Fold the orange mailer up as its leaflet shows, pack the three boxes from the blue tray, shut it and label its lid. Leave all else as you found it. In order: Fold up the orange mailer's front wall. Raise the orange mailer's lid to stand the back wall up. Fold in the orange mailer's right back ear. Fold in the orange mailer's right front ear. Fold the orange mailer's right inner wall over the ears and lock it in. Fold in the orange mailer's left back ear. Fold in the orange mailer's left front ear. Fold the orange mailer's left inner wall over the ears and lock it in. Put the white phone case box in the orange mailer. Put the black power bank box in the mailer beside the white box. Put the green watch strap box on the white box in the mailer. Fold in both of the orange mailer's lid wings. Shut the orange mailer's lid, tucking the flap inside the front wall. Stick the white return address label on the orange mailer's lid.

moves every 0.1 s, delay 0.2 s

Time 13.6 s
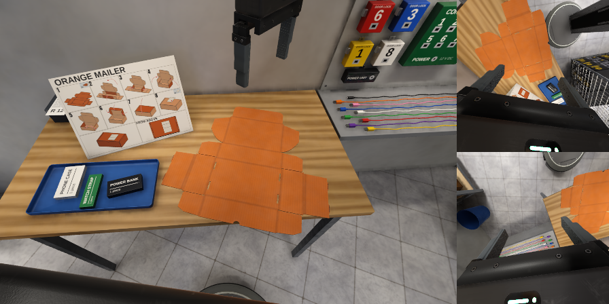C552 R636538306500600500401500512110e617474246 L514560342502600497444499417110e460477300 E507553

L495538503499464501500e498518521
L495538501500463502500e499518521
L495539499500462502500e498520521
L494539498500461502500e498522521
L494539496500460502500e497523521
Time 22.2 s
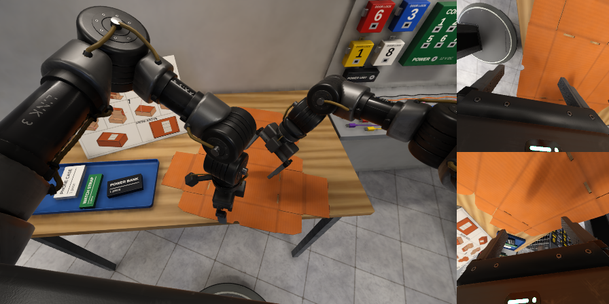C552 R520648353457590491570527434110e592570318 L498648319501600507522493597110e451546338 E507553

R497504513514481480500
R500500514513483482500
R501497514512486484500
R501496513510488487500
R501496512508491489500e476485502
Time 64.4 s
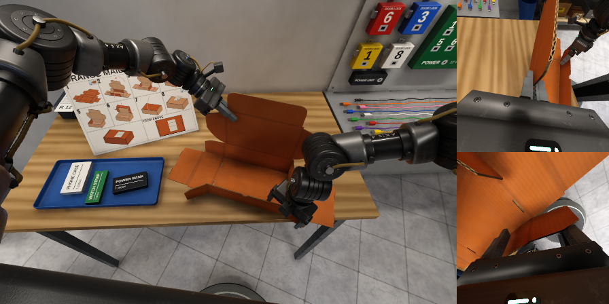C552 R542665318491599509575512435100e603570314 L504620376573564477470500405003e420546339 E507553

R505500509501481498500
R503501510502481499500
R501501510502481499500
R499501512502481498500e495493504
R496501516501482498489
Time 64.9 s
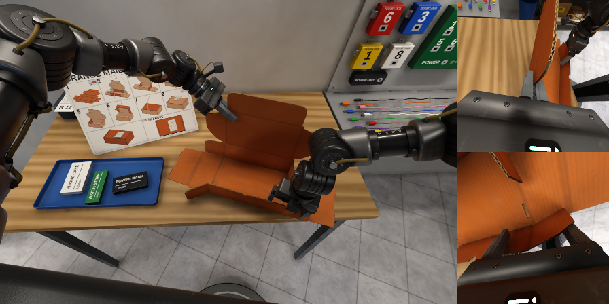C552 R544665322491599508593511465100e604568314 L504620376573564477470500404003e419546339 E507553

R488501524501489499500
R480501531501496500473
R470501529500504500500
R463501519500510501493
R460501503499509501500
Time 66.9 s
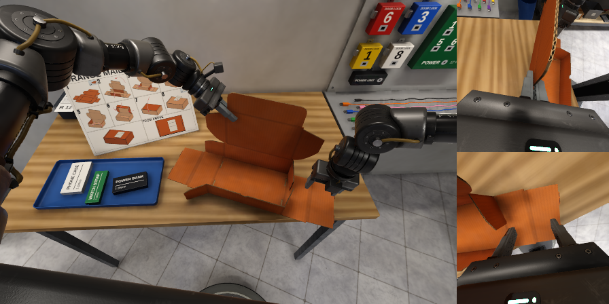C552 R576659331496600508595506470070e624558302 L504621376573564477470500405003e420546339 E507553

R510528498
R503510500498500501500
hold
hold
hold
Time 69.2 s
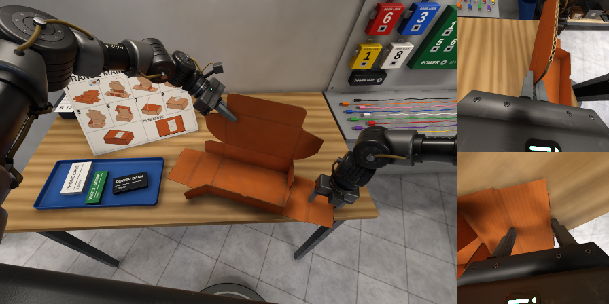C552 R577673329496600501595504469073e621568303 L504621376573564477470500405003e419546339 E507553

R493492505500500500500
R493490505500499499500
R492489505500499499500
R491490505500500499500
R490490505500500499500
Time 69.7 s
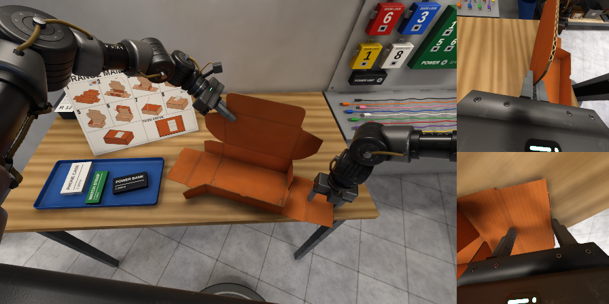C552 R576670329499600500595501469072e620565305 L503621376573564477470500405003e419546339 E507553

R490490505500499499500
R488490506500499499500
R487491506500499499500
R486491506500499499500
R486491506503499501490
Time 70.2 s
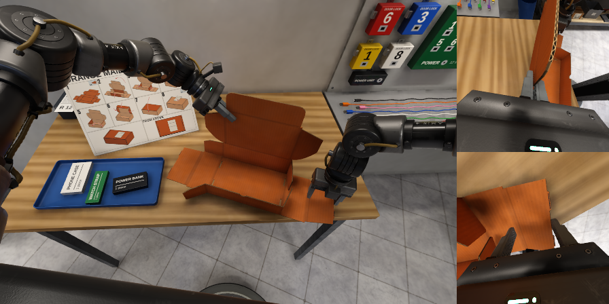C552 R574664330505600498595494469073e615562309 L503621376573564477470500405003e419546339 E507553

R487491506508499505500
R499494502509499510500
R515498497506500517482
R529503493503500518461e555503452
R533504492501500513500e544501457
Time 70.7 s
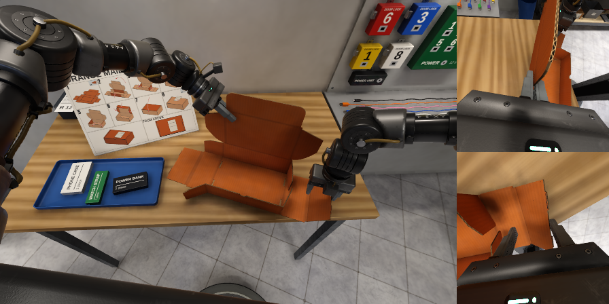C552 R573659330501600506595501470059e624560303 L504621376573564477470500405003e420546339 E507553

R531504491500500508462e531499466
R530503490499500506500
R524502492499500505500 L501508498
R512502496
hold
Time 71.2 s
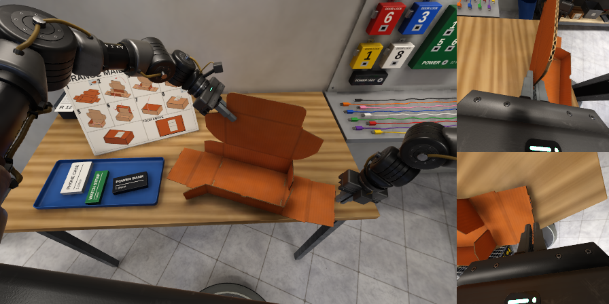C552 R589661325482598507593519470000e641560284 L504621376573564477470500405003e420546339 E507553

R499501502
hold
R500508502500500501500
R500522501501499503500
R499529501501499504500
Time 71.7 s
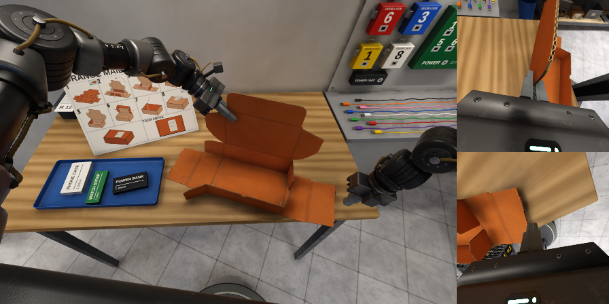C552 R591661324480598507593521470000e641561284 L504621376573564477470499405003e420546339 E507553

R499525501501500504500
R497516502502500504500
R495507502502500504500
R492499503502500505500
R490491504502500507500
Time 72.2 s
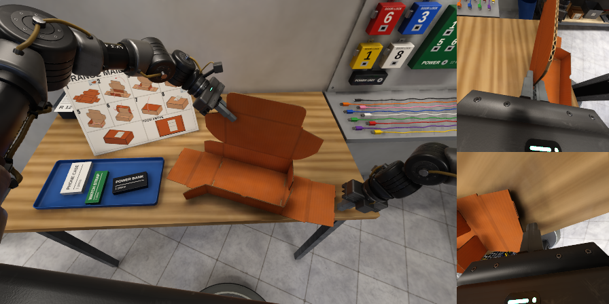C552 R589672325473596509592528471000e640568282 L504621376573564477470499405003e420546339 E507553

R489487504502500507500
R489485505502500507500
R485485507502500506500
R480487510
R476487513
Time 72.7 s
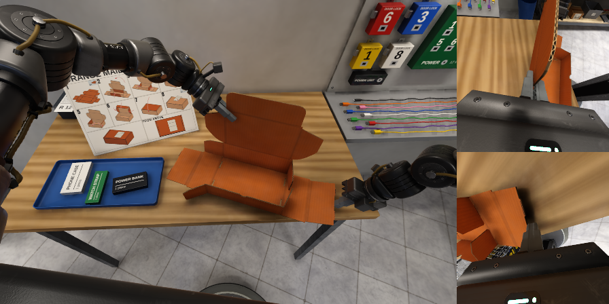C552 R585667326463592512588539472000e643566279 L503621376573564477470499405003e419546339 E507553

R480483512 L502508499
R483479510501500500500e495487511
R483477510503501499500
R480476510506501498510
R478475509510502497507
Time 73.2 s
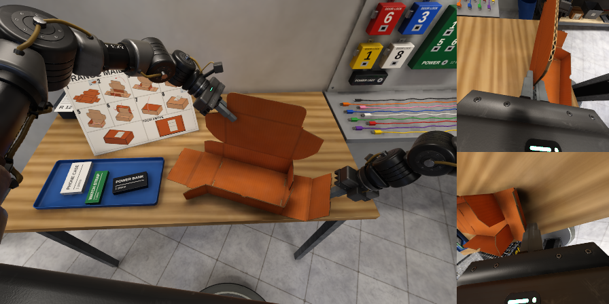C552 R574656331462591515587540473000e640562285 L504621376573564477470499405003e419546339 E507553

R475477510513503496519
R471481511514503495500
R469486512514503492535
R469494512513504489500
R472501510511505487530
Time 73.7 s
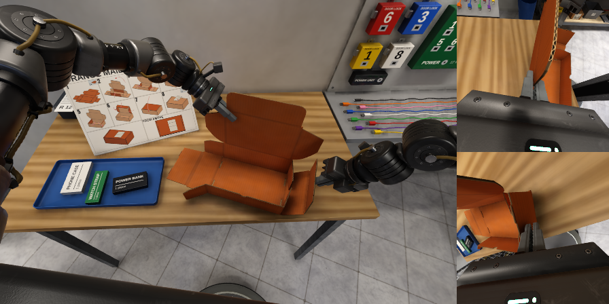C552 R561644336472589537590538477022e635559292 L504621376573564477470499405003e419546339 E507553

R476506508510505485500
R483506507508503487500e445496540
hold
hold
hold
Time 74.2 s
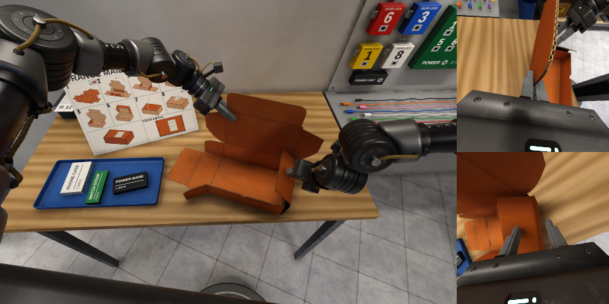C552 R551645340492585552594524476052e613559310 L504621376573564477470499405003e421546339 E507553

hold
hold
R499513504502502494508
R498523506505504490500
R496525508505503490500
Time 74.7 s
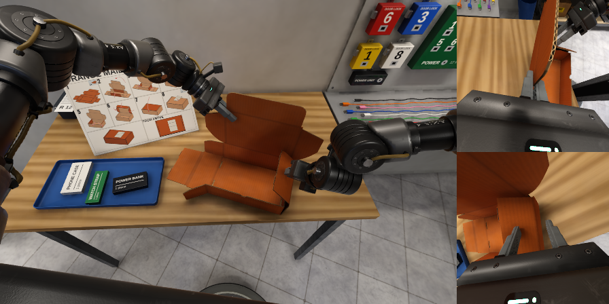C552 R551645340493585553594523476052e610560312 L504621376573564477470499405003e420546339 E507553

R496520509503502492493 L501508498499500500500
R497518509500502494500 L500508495500500500500
R498516509499502496484 L499508492502500499500
R500515507499501496500 L499508491502500499500
R504516504498501495488 L498508491502500499500
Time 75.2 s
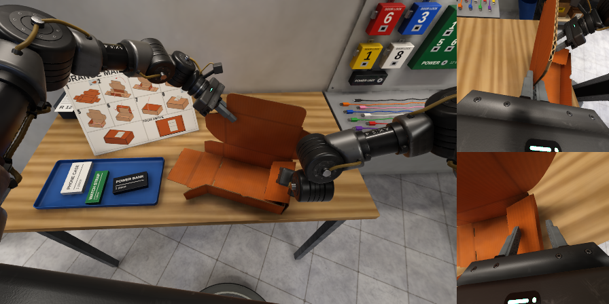C552 R548655344506582558595512473046e595567318 L504621375574564478470502405003e417545338 E507553

R504515503498502495500 L498508491502501499500
R505514501498502495493 L497508491502501500500
R504513500498502494500 L498508494501501500500
R505514500498502494478e482506503
R506510499498501496500
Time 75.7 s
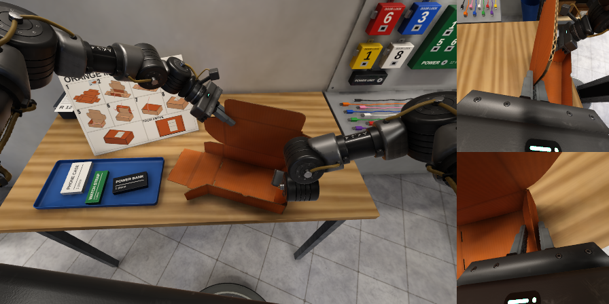C552 R548661345513582556595505470022e588571319 L503621371576564484471511405003e412544337 E507553

R505506500
R504505500
hold
hold
hold
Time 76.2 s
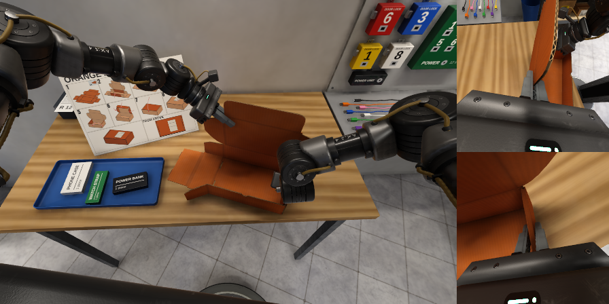C552 R549663345517582555595501470010e586571319 L503621371576563484471511405003e412544337 E507553

R503507500
R502509500
R502512500
R502515500
R502518500499501499500
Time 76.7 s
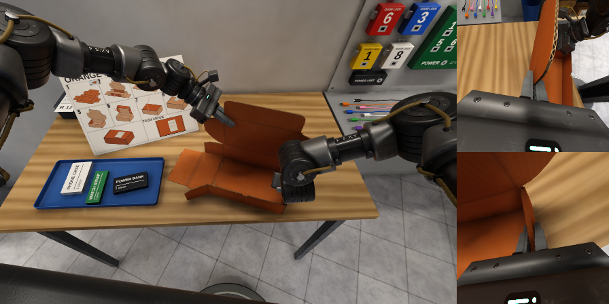C552 R549663345517582555595500470009e587571320 L503621371576563484471511405003e412544338 E507553

R502520500
R502520501
R502521501
R502520501
hold
